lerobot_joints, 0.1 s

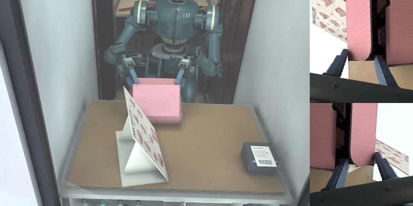R joints 45 24 -20 92 51 -68 -102, 648 -155 981, 70 51 -50, 40 31 86, 55. L joints 41 6 -27 102 13 -77 -76, 616 52 981, 81 -30 -50, -47 18 -87, 54. Torso joints 332. Base. Camera 1918 48 1769, -82 -7 -57, -11 99 4
{"right_j1.pos": 45.4, "right_j2.pos": 23.8, "right_j3.pos": -19.5, "right_j4.pos": 91.7, "right_j5.pos": 50.7, "right_j6.pos": -67.8, "right_j7.pos": -102.0, "right_grip.pos": 50, "left_j1.pos": 41.3, "left_j2.pos": 6.0, "left_j3.pos": -26.9, "left_j4.pos": 102.3, "left_j5.pos": 13.1, "left_j6.pos": -76.6, "left_j7.pos": -75.7, "left_grip.pos": 50, "t1.pos": 331.8, "forward.pos": 0.0, "left.pos": 0.0, "turn_left.pos": 0.0}

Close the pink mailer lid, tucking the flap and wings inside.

{"right_j1.pos": 38.9, "right_j2.pos": 25.1, "right_j3.pos": -18.1, "right_j4.pos": 94.7, "right_j5.pos": 51.3, "right_j6.pos": -61.2, "right_j7.pos": -105.4, "right_grip.pos": 46, "left_j1.pos": 35.6, "left_j2.pos": 8.2, "left_j3.pos": -28.1, "left_j4.pos": 105.3, "left_j5.pos": 10.3, "left_j6.pos": -69.7, "left_j7.pos": -75.8, "left_grip.pos": 46, "t1.pos": 331.8, "forward.pos": 0.2, "left.pos": 0.0, "turn_left.pos": 0.0}
